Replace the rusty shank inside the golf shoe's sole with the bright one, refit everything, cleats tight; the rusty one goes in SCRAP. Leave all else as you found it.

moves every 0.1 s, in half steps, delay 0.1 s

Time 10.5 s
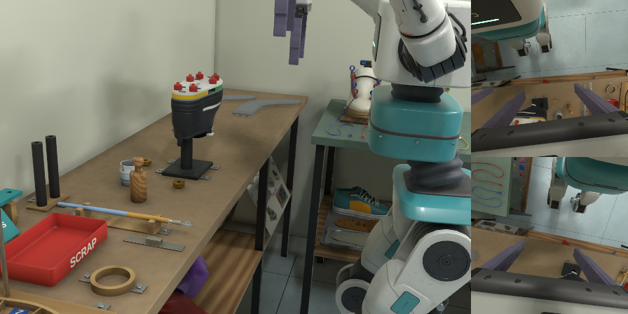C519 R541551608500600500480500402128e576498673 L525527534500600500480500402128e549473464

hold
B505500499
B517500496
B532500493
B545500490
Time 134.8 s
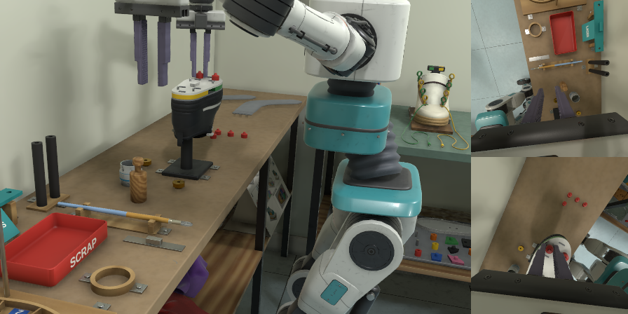C519 R475565610500600500598500520020e527496664 L461550500500600500404500526030e508508446

R500500500500382500500
R500500500500382500500
R500500500500380500500
R500500500500380500500
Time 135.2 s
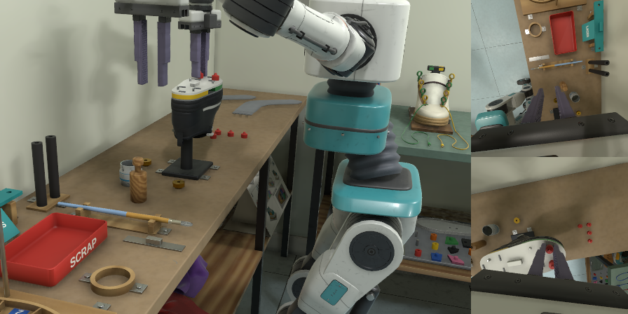C519 R475565610500600500546500589020e526500665 L461550500500600500404500526030e508508446

R500500502498380500500e497514507
R500500502498380500500
R500500502500380500500
R500500502500382500500
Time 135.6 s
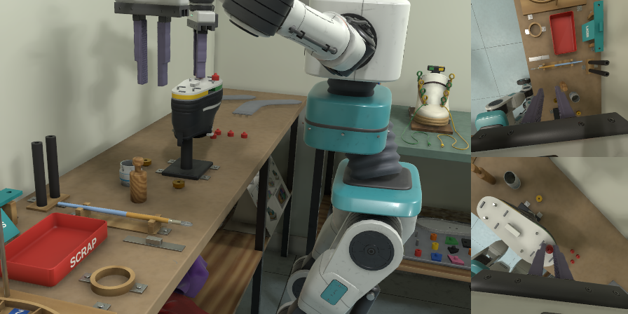C519 R475565610500600500459500591020e525504666 L461550499500600500404500526030e508508446

R500500502500382498500
R500500502500380498500
R500500502500380500500
R500500502500380500500e498508500
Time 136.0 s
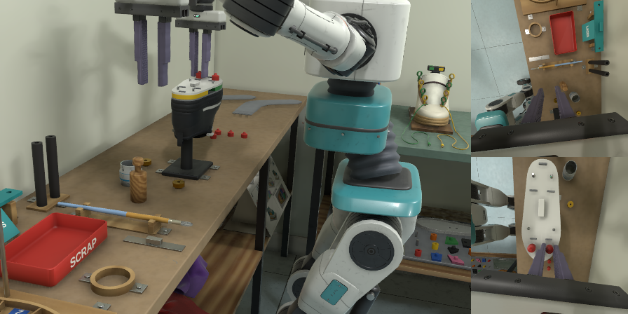C519 R475565610500600500403500525020e523508667 L461550499500600500404500526030e508508446

R500500502500382500500
R498500502500382500500
R498500502500380500500
R498500502500380500500
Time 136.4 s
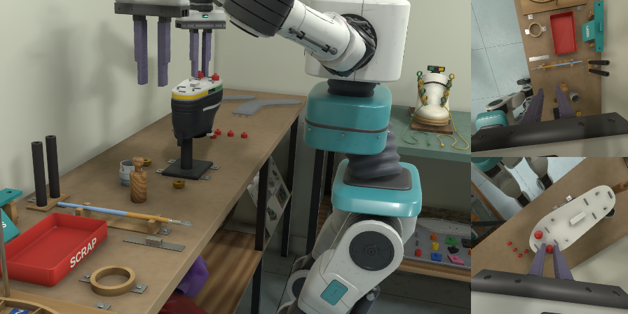C519 R476565610500600500420500440020e523511667 L461550499500600500404500526030e508508446

R498500502500380500500
R498500502500380500500e498508500
R498500502500408500500
R498500500500456502500
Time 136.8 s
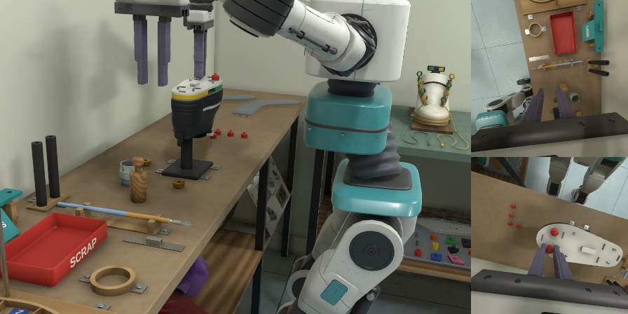C519 R476565610500600500498500400020e522514667 L461550500500600500404500526030e508508446

hold
hold
R498500500500500500510
hold
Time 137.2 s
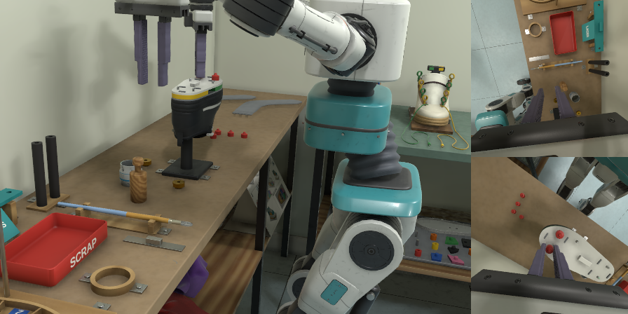C519 R476565610500600500517500402020e522514667 L461550500500600500404500526030e508508446

hold
hold
R500500500500510500500
R500500500500550500500
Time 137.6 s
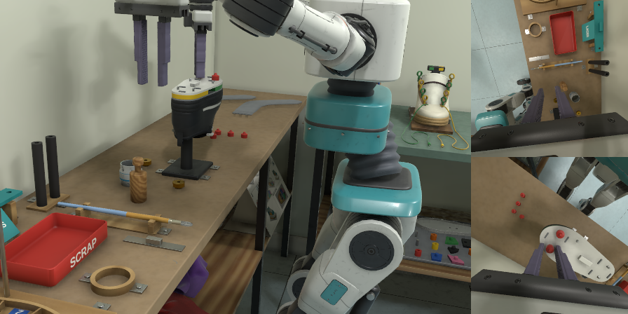C519 R475565610500600500517500401030e522514667 L461550500500600500404500526030e508508446

R500500500500594500500
R500500500500616500500
R500500500500620500500
R500500500500620500500e506480501
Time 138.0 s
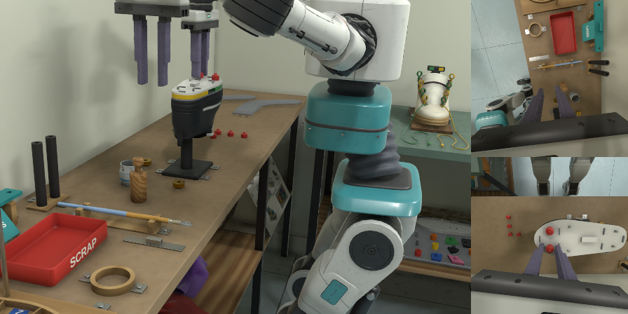C519 R475565610500600500450500414030e522513667 L461550500500600500404500526030e508508446

R500500500500618500500
R500498500500618500500
R500500500500620500500
R500500500500620500500
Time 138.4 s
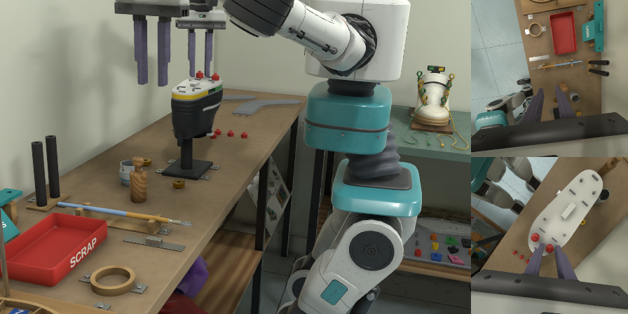C519 R475565610500600500401500485030e523509667 L461550500500600500404500526030e508508446

R500500500500620500500
R500500500500620500500
R500500500500618500500e508476498
R500500498500618500500
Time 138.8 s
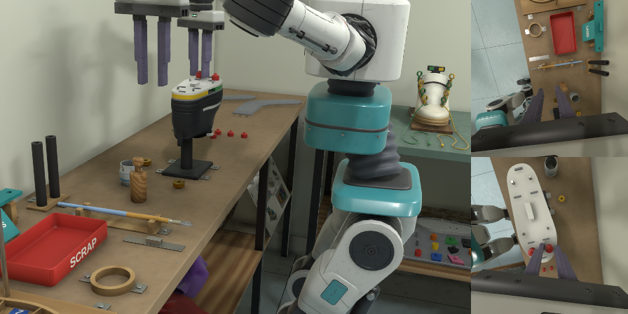C519 R475565610500600500427500569030e524507667 L461550500500600500404500526030e508508446

R500498500500620500500
R500500500500620500500
R500500500500620500500
R500500500500618500500
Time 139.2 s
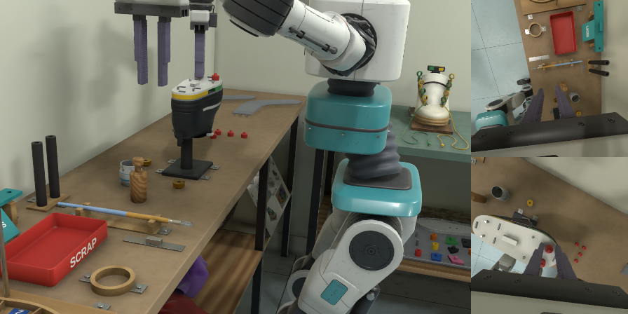C519 R475565610500600500508500600030e525502666 L461550500500600500404500526030e508508446

R500500500502618500500
R500500500500620500500
R500500500500620500500e508472492
R500500500500620500500
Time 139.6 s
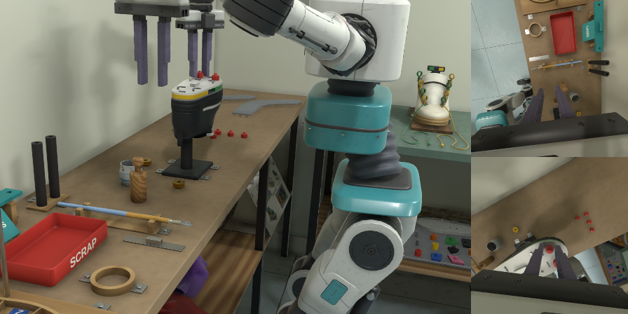C519 R475565610500600500583500556030e526499665 L461550500500600500404500526030e508508446

R500500500502610500470
R500500502500568500500
R500500500500526500500
R500500500
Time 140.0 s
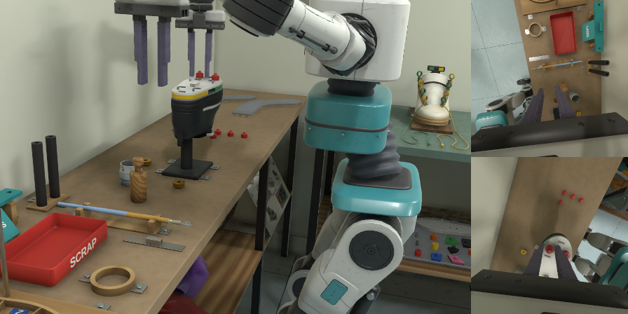C519 R475565610500600500600500495026e528494664 L461550499500600500404500526030e508508446

hold
hold
R500500500500490500500
R500498500500450500500
R500498500500406500500
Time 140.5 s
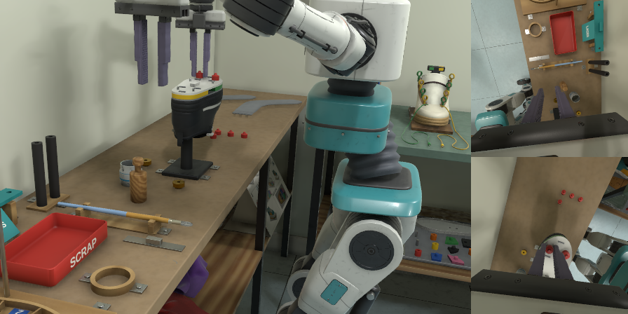C519 R476565610500600500600500497020e528494664 L461550500500600500404500526030e508508446

R500498500500384500500
R500498500500380500500
R500498500500380500500
R502498500500382500500e494516501
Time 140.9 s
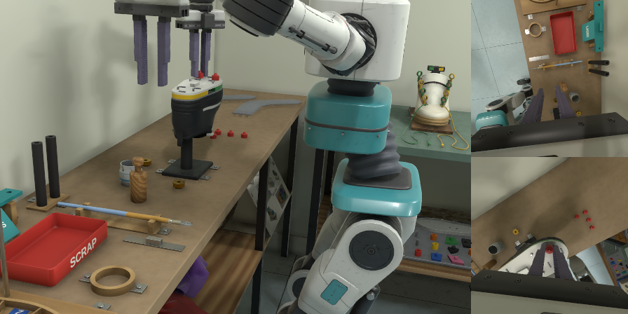C519 R475565610500600500573500569020e526499665 L461550500500600500404500526030e508508446

R502498500500382500500
R502496500500380500500
R502496502502380500500
R502496502502380500500
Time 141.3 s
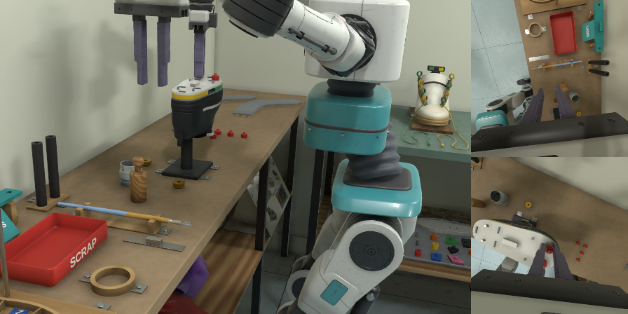C519 R475565610499600500492500600020e525503666 L461550500500600500404500526030e508508446

R502496502502380500500e496510501
R502496502500382500500
R501496504500382500500
R501496504502380500500
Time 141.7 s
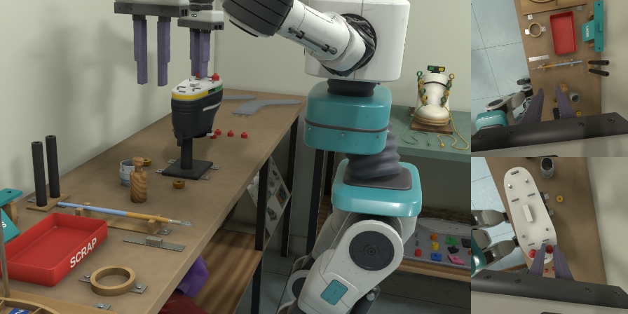C519 R475565610500600499417500556020e524507667 L461550500500600500404500526030e508508446

R501496504502380500500
R501494504500380500500
R499494504500382500500e498506500
R499494504500382500500
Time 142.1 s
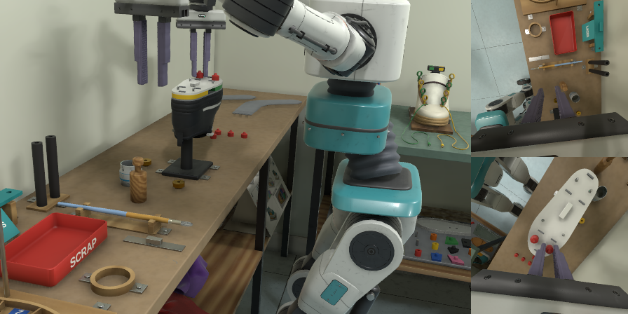C519 R476565610500600500405500469020e523511667 L461550499500600500404500526030e508508446

R499494504500380502500
R498494502500380502500
R498496502500382500500
R498500500502390500500
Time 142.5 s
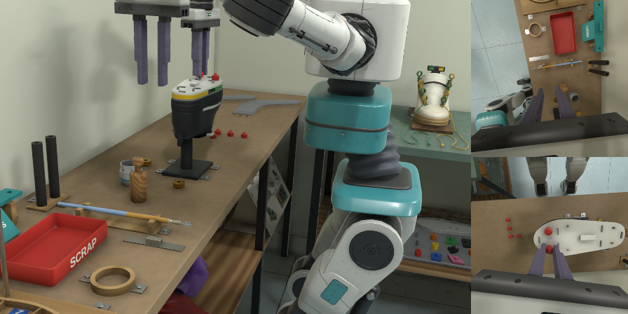C519 R476564610500600500465499406020e522513667 L461550500500600500404500526030e508508446

R498500500500430500500
R500502500500474500500
hold
hold
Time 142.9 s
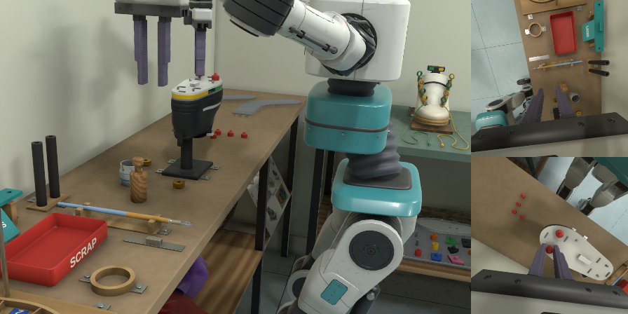C519 R475564610500600500517500402020e521515667 L461550500500600500404500526030e508508446

R500490500e504482499
R501476504500506500500e511466502
R511466522500534500500e524460515
R525464546500564500500e539468534
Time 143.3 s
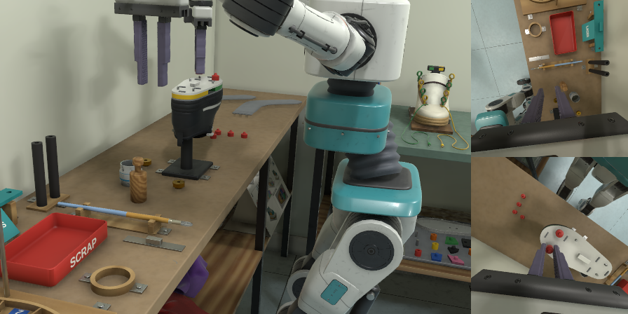C519 R475562610500600500516500401020e522511667 L461550500500600500404500526030e508508446

R540470577500588500500
R553486599500600500500
R554512601500606498500
R547534588500608498500
